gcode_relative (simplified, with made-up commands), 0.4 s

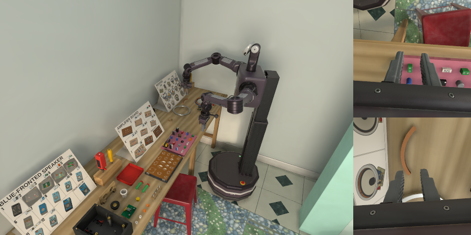R 581 -330 901, -1 0 -100, -99 13 1, 26. L 362 279 930, 0 0 -100, 30 95 0, 26. Base. Camera 376 1658 1964, 12 -82 -57, -99 -16 3

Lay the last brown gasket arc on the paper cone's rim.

T1 G91 G1 X16.6 Y-16.9 Z-31.4 A0.1 B-0.1 C-10.0 S25.6
T2 G91 G1 X0.4 Y-0.2 Z-0.1
